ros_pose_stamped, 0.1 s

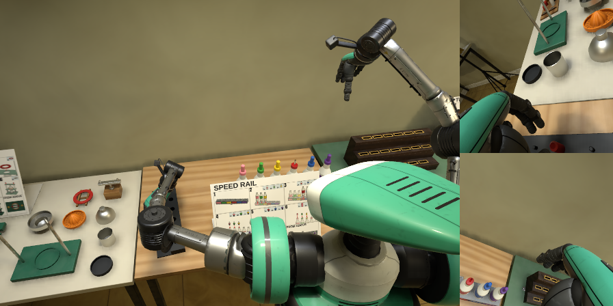R 496 -57 606, 0 0 -100, 100 -9 0, 96, tips 15 -12 123, 21 106 124, 4 106 125, -13 107 122, -28 104 102. L 399 593 87, 0 0 -100, 68 -73 0, 28, tips 15 -25 124, 24 -68 125, 7 -68 125, -10 -40 66, -22 -39 59. Base. Camera -322 283 1049, 75 1 -66, 1 -100 0
right_pose: {position: {x: 0.4963, y: -0.0572, z: 0.6059}, orientation: {x: -0.737, y: -0.675, z: 0.002, w: 0.001}}
right_gripper: {position: 0.0960}
right_thumb: {thumb_x: 0.0149, thumb_y: -0.0120, thumb_z: 0.1231}
right_index: {index_x: 0.0211, index_y: 0.1056, index_z: 0.1242}
right_middle: {middle_x: 0.0039, middle_y: 0.1063, middle_z: 0.1253}
right_ring: {ring_x: -0.0125, ring_y: 0.1067, ring_z: 0.1216}
right_little: {little_x: -0.0281, little_y: 0.1044, little_z: 0.1022}
left_pose: {position: {x: 0.3991, y: 0.5932, z: 0.0870}, orientation: {x: 0.931, y: 0.365, z: 0.002, w: 0.002}}
left_gripper: {position: 0.0279}
left_thumb: {thumb_x: 0.0148, thumb_y: -0.0250, thumb_z: 0.1239}
left_index: {index_x: 0.0235, index_y: -0.0678, index_z: 0.1250}
left_middle: {middle_x: 0.0066, middle_y: -0.0680, middle_z: 0.1249}
left_ring: {ring_x: -0.0100, ring_y: -0.0399, ring_z: 0.0660}
left_little: {little_x: -0.0217, little_y: -0.0395, little_z: 0.0591}
base: {forward: 0.0000, left: 0.0000, turn_left: 0.000}

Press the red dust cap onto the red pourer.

right_pose: {position: {x: 0.4963, y: -0.0576, z: 0.6059}, orientation: {x: -0.737, y: -0.675, z: 0.002, w: 0.001}}
left_pose: {position: {x: 0.3993, y: 0.5928, z: 0.0871}, orientation: {x: 0.931, y: 0.365, z: 0.001, w: 0.001}}
left_gripper: {position: 0.0278}
left_thumb: {thumb_x: 0.0143, thumb_y: -0.0245, thumb_z: 0.1238}
left_middle: {middle_x: 0.0066, middle_y: -0.0679, middle_z: 0.1249}
left_ring: {ring_x: -0.0101, ring_y: -0.0399, ring_z: 0.0660}
left_little: {little_x: -0.0215, little_y: -0.0395, little_z: 0.0588}
base: {forward: 0.0000, left: -0.0001, turn_left: 0.000}
